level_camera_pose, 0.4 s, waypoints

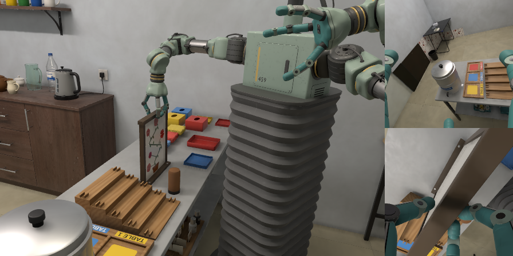R -145 401 1256, -4 100 -1, 95 3 -31, 31, tips 0 -30 145, 11 16 142, -12 16 142. L 197 38 699, -96 29 -4, -8 -15 98, 142, tips 0 82 147, 71 -41 147, -71 -41 147. Base. Camera 694, 1 34 94, 100 -4 0
R464600564496600499595503469031t500500500i500500500m500500500 L549509425404529496492485598142t500500500i500500500m500500500 B500500500

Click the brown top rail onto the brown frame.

R464594564496600499595503469072t500486501i527507504m474507504 L549509425404529497492485598142
